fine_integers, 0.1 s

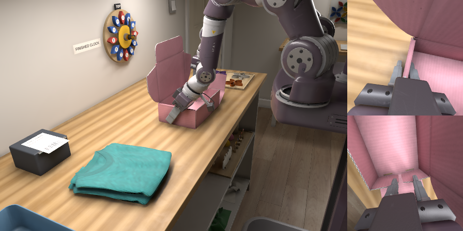R 468 -134 79, 15 -1 -99, 99 -2 15, 41. L 487 104 26, 55 10 -83, 2 -99 -11, 20. Base. Camera 46 940 492, 41 -80 -43, -89 -45 -3
46801,-13368,7920,21598,21231,1528,4132,48687,10443,2619,-29026,194,-8802,1973,0,0,0

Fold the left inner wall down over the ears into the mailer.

46657,-13312,7110,21690,21312,1371,4377,48917,10538,2793,-29026,300,-9354,3176,-6,5,1
